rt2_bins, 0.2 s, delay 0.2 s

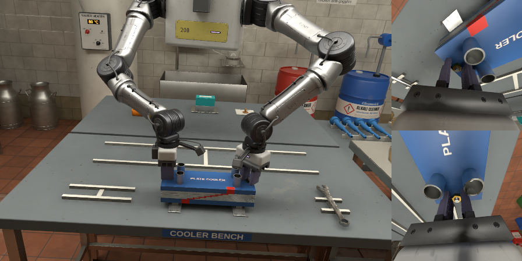R 520 10 94, 0 0 -100, 97 25 0, 19. L 466 263 95, 0 0 -100, -54 -84 0, 25. Base. Camera 1331 266 606, -90 -19 -39, -23 97 5

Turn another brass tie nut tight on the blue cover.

0 128 128 129 128 128 128 182 128 128 130 128 128 128 169 128 128 128
